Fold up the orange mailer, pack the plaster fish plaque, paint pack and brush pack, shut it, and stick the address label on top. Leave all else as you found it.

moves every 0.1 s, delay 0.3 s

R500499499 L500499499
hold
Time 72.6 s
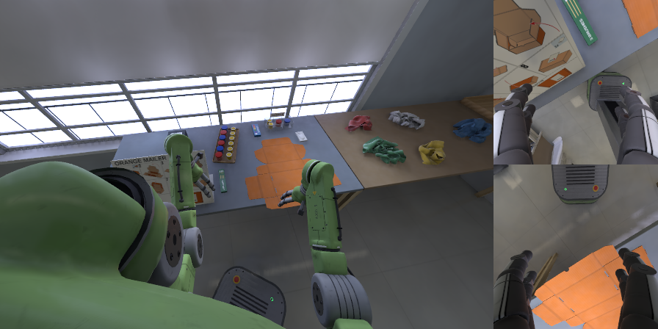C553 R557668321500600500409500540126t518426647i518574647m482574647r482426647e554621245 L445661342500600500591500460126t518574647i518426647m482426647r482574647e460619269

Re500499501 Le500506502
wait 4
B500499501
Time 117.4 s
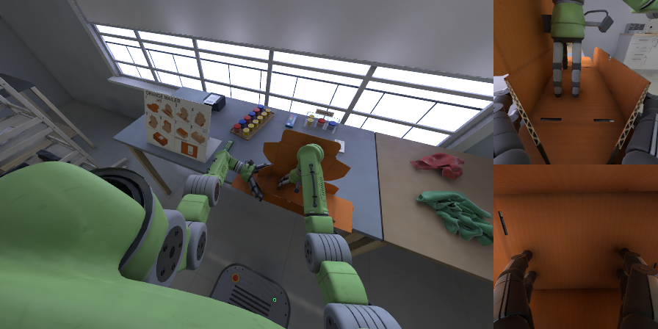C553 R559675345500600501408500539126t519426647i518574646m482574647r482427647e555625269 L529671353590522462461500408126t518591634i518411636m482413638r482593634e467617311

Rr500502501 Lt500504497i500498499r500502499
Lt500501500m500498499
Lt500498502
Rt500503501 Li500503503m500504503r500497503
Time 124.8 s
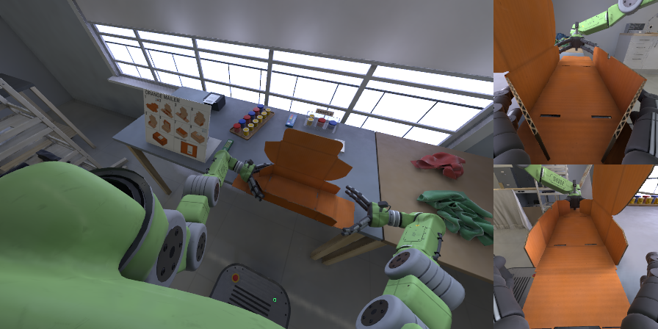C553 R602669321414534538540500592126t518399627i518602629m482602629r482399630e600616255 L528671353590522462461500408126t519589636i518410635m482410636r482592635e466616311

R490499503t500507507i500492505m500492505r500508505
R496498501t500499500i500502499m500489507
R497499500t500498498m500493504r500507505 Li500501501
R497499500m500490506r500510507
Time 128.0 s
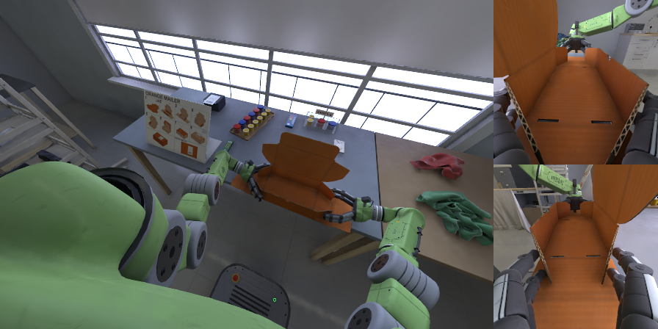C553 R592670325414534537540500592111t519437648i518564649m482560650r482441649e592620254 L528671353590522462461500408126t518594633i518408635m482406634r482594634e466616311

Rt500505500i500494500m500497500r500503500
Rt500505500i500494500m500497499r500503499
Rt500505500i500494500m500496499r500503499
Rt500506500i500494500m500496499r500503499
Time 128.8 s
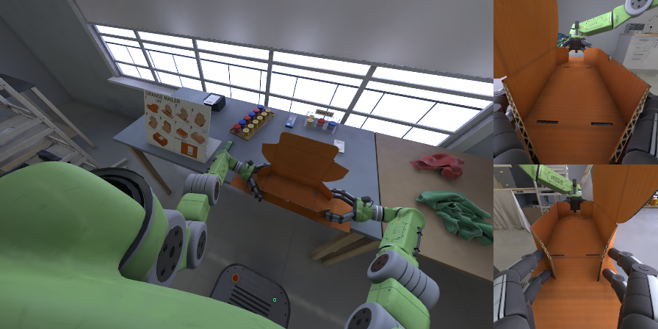C553 R592670325414534537540500592096t519445648i518557648m482551648r482450648e592620254 L528671353590522462461500408126t518594633i518407634m482406634r482594634e466616311

Rt500506499i500492499m500495499r500505499
Rt500507499i500492499m500495499r500505499
Rt500508499i500492499m500494499r500505499
Rt500507500i500491500m500494500r500506500 Lt500499500
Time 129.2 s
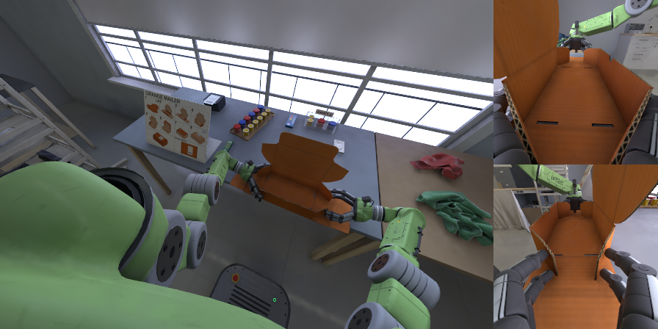C553 R592670325414534537540500592084t519450647i518551647m482547648r482455647e592619254 L528671353590522462461500408126t518594633i518407634m482406634r482594634e466616311

Rt500508500i500490500m500493500r500507500
Rt500508499i500490499m500493499r500507499
Ri500492499
R496499500t500502500i500497500m500499500r500501500 Lt501499501
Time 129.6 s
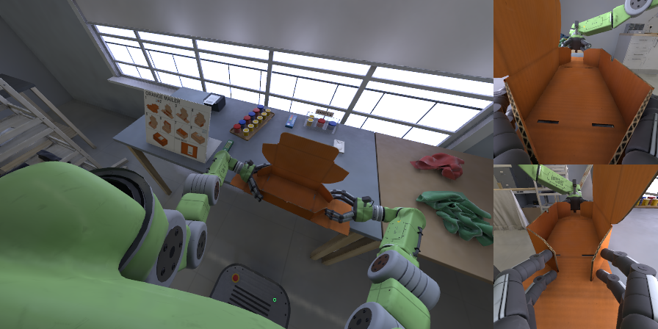C553 R592670325414534537540500592070t519458646i518544646m482540647r482461646e592619254 L528671353590522462461500408126t518594633i518407634m482406634r482594634e466616311

R491499503t500497501i500503501m500503501r500497501
R485500505t500495501i500505501m500504501r500496501
R480500507t500495500i500505500m500504500r500496500
R477499508t500496500i500503500m500504500r500496500
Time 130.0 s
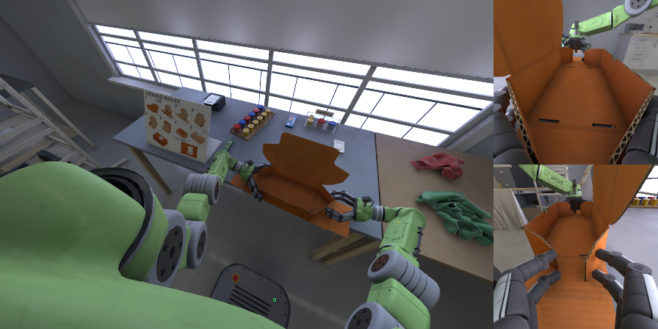C553 R592670325414534538540500592057t519464646i518537646m482534646r482468646e592620254 L528671353590522461460500408126t518594633i518407634m482406634r482594634e466616311

R475499509t500497500i500501500 Lt500498502
R473500510t500496500i500500501m500504500r500496500
R471501511t500493500i500500501m500507500r500492500 Lr500498501
R471500511 Lt500494504
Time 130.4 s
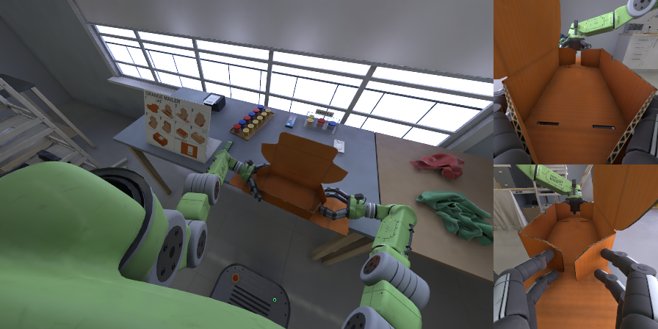C553 R585670328414534538540500592072t518459646i518547646m482538647r482463646e587621253 L528671353589522461460500408126t519595632i518407634m482406634r482595633e466616312

R476499509t500487500i500507501m500509500r500490500 Lt499495504
R482499507t500492500i500505500m500504500r500495500 Lt499496503
R488500504t500490500i500509500m500506500r500493500
R492499502i500508500
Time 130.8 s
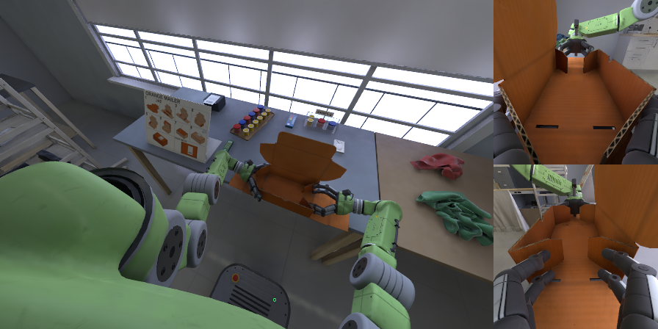C553 R575670333414534538540500592077t518454646i518547647m482545647r482456647e581624253 L528671353590522461460500408126t519595633i518406634m482406634r482594634e466616312

hold
Ri500505499
Rt500499500i500503499 Lt501498501
Rt500502500
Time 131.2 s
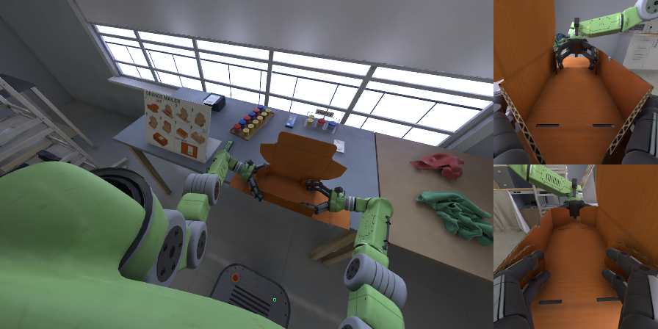C553 R569670335414534537540500592096t518443647i518555647m482551647r482448647e578625253 L528671353590522462461500408126t518593634i518406634m482406634r482593634e466616311

Rt500504500i500497500
Rt500504500i500496500 Lt500499501
Ri500496500
Rt500503500m500496500r500504500
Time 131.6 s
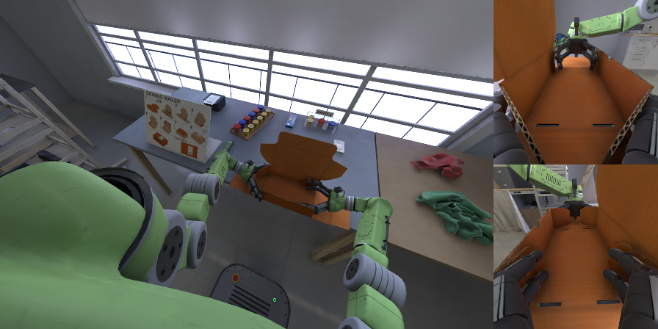C553 R569670335414534537540500592099t518443647i518558647m482552647r482447647e578625253 L528671353590522462461500408126t519592634i518406634m482406634r482593634e466616311

Rt500506500i500493500m500490500r500510500 Lt500499500
Rt500499500i500500499m500501500r500498500
Rt500497500
Rt500496500 Lt500500501
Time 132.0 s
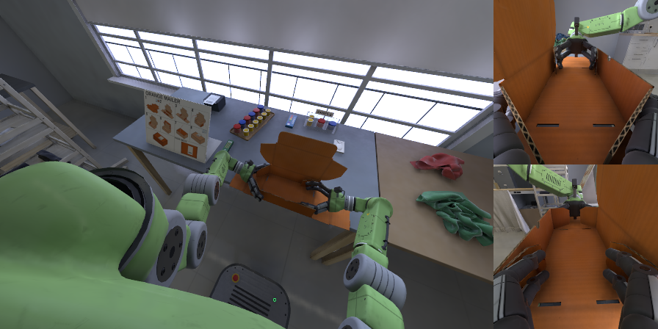C553 R569670335414534537540500592090t518447647i518553647m482552647r482449647e578625253 L528671353590522462461500408126t519593634i518406634m482406634r482593634e466616311

Ri500503500
Ri500503500r500496499 Lr500501500
R500499498i500503500 L500499498t500499500
R500500497r500496499 L501499497e501504496
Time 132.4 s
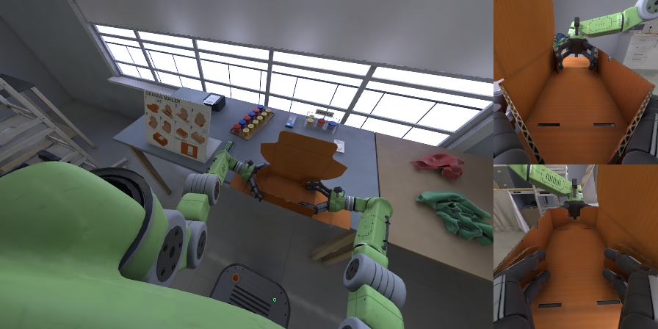C553 R569670335414534538540500592088t518447647i518551646m482552647r482449647e578625253 L528671353590522462461500408126t519593633i518406634m482406634r482593634e466616311

L501499497r500499500e501504496
R500499498t500505500i500497500m500498500r500503500 Le501502498
R503499498t500506500i500495500m500496500r500505500 Lt500499501
R506499497t500508500i500492500m500493500r500508500
